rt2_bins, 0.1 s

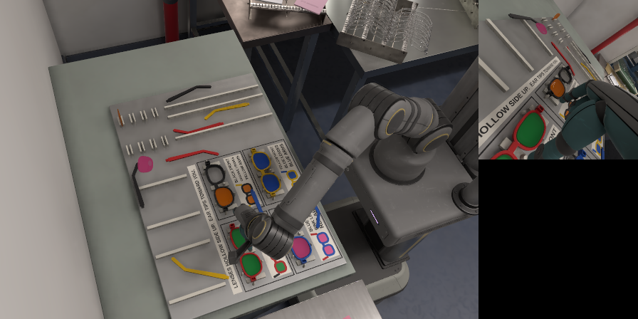R 515 50 77, -5 1 -100, 0 -100 -1, 56, tips 13 -7 104, 13 88 104, 5 36 62. Base. Camera 755 419 1088, -25 -46 -85, -93 35 9

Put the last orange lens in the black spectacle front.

0 128 127 146 128 128 128 111 128 128 128 128 128 128 128 128 128 128 128 128
